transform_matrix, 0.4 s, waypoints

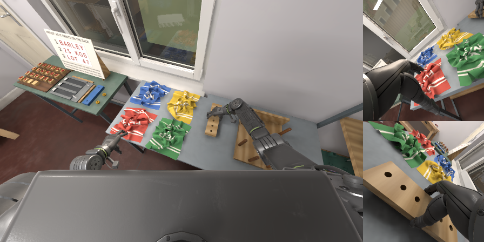R 520 -222 38, 0 0 -100, 31 95 0, 66, tips 13 2 105, 19 81 106, 6 79 105, -8 34 50, -18 33 45. L 308 298 167, 21 -3 -98, -97 13 -21, 81, tips 13 11 103, 20 -89 104, 5 -90 105, -8 -33 56, -18 -33 50. Base. Head 0 62. Camera 117 0 761, 47 0 -88, 0 -100 0
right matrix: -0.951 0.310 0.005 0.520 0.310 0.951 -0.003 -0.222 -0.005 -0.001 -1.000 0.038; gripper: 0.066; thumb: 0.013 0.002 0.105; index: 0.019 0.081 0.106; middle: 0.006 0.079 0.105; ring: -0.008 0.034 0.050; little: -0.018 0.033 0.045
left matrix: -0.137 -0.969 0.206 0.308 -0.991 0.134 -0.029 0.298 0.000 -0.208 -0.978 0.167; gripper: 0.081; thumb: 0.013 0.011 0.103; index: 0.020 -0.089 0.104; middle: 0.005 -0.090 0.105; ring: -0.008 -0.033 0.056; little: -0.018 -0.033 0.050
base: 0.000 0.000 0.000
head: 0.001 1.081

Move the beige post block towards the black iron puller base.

right matrix: -0.947 0.320 0.008 0.509 0.320 0.948 -0.005 -0.232 -0.009 -0.002 -1.000 0.141; gripper: 0.051; thumb: 0.013 0.020 0.105; index: 0.019 0.078 0.107; middle: 0.006 0.067 0.104; ring: -0.008 0.034 0.048; little: -0.018 0.034 0.043
left matrix: -0.137 -0.969 0.207 0.307 -0.991 0.135 -0.027 0.297 -0.002 -0.209 -0.978 0.167; thumb: 0.013 0.010 0.103; index: 0.019 -0.089 0.104; middle: 0.006 -0.090 0.105
